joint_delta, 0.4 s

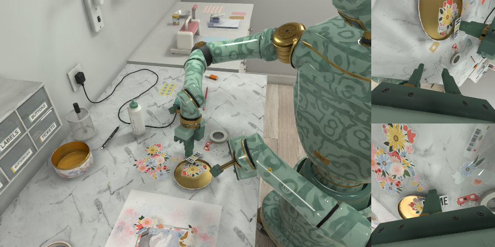R joints 77 56 -70 115 101 -102 152, 511 -251 764, 13 7 -99, -90 -42 -15, 0. L joints 83 13 -76 98 113 -83 84, 434 -105 812, -25 -55 -80, -22 -77 60, 46. Torso joints 179. Camera 828 335 1458, -36 -67 -64, -86 51 -5

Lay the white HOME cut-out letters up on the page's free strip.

R510503501507514491508500 L447416600244631471199500
